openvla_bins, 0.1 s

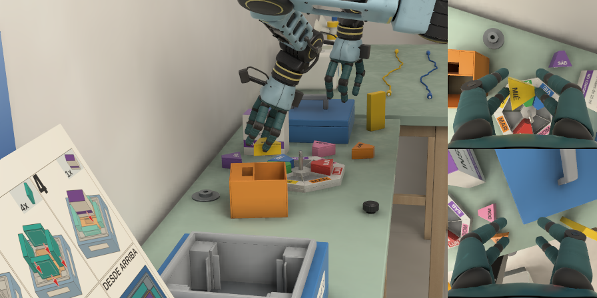R 286 -137 1788, -5 92 38, 54 -30 79, 46, tips 19 -31 131, 19 31 131, -19 31 131, -19 -31 131. L 71 -25 1560, -38 86 35, -1 -38 93, 41, tips 19 29 131, 19 -29 131, -19 -29 131, -19 29 131. Base. Camera 545, -4 -95 -30

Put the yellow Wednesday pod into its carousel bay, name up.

128 128 128 128 128 128 106 128 128 128 128 128 128 128 128 128 128 128 128 136 127 126 129 147 134 95 128 128 128 128 128 128 128 129 127 128 128 128 128 128 128
